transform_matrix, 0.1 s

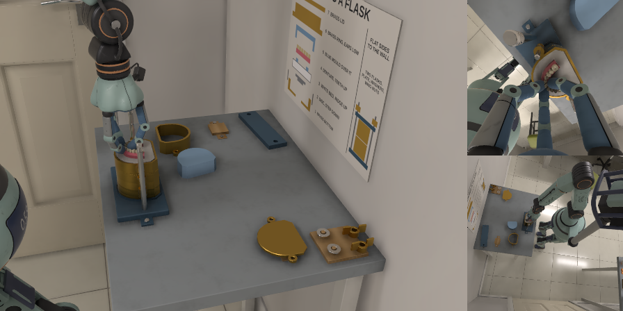R 269 54 117, 2 0 -100, 45 -89 1, 4, tips 0 -8 146, 12 6 147, -8 2 147. Base. Camera 245 -788 605, 24 82 -53, 96 -27 3
matrix: 0.894 0.447 0.022 0.269 0.447 -0.895 0.003 0.054 0.021 0.007 -1.000 0.117; gripper: 0.004; thumb: 0.000 -0.008 0.146; index: 0.012 0.006 0.147; middle: -0.008 0.002 0.147
base: 0.000 0.000 0.000

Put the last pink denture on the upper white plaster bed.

matrix: 0.894 0.447 0.020 0.269 0.447 -0.895 0.003 0.054 0.019 0.006 -1.000 0.116; gripper: 0.000; thumb: 0.000 -0.007 0.144; index: 0.005 0.003 0.143; middle: -0.002 0.001 0.143
